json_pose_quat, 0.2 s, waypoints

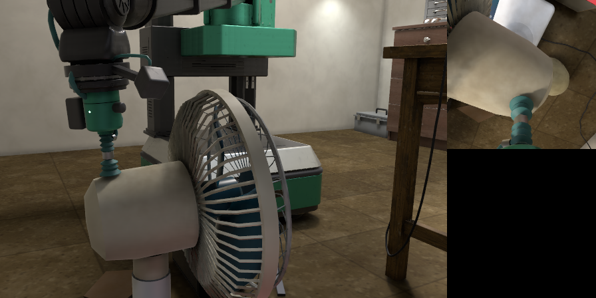R 827 -572 378, 0 7 -100, 59 -81 -5, 0. Camera 1303 -666 500, -87 44 -19, 45 89 1
{"arm": {"position": [0.827, -0.572, 0.378], "rotation": [0.032, -0.950, -0.310, -0.013], "gripper": 0.000}}

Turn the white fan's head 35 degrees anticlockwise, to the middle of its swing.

{"arm": {"position": [0.827, -0.572, 0.377], "gripper": 0.040}}
